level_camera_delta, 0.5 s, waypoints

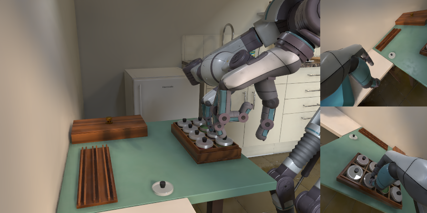R 198 336 900, 0 100 -1, -97 -1 -25, 2, tips 23 41 153, 25 72 155, 9 56 78. L 162 192 492, 0 100 0, 99 0 -10, 36, tips 21 -19 153, 21 -97 155, 9 -55 92. Base. Camera 1196, 0 28 96, 100 1 0

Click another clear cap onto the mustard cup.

R499512500500500501498t502513496i501488495m500500500 L500500501500500500499t500500500i499500500m500500500 B501500500
